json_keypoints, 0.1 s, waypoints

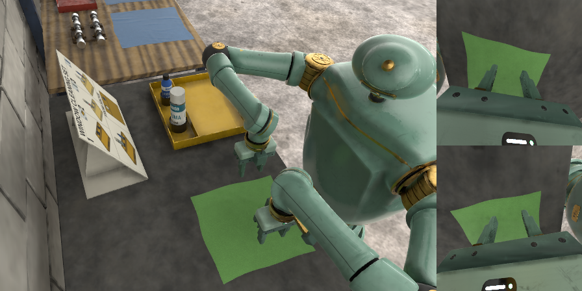R 369 -87 914, -2 0 -100, -100 1 2, 52. L 420 136 941, 1 0 -100, 100 -1 1, 50. Base. Camera 727 410 1686, -29 -60 -75, -93 37 7
{"right": {"points": [371.1, -87.5, 1033.9, 405.2, -87.2, 913.4, 333.3, -86.6, 914.5]}, "left": {"points": [418.3, 135.5, 1060.6, 454.7, 135.4, 941.0, 384.9, 136.1, 940.2]}, "base": [0.0, 0.0, 0.000]}

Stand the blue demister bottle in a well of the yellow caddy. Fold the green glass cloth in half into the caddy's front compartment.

{"right": {"points": [393.4, -85.5, 1013.9, 427.4, -85.2, 893.4, 355.6, -84.6, 894.5]}, "left": {"points": [418.4, 135.6, 1030.6, 454.7, 135.4, 911.0, 384.9, 136.1, 910.2]}, "base": [0.1, 0.2, 0.000]}
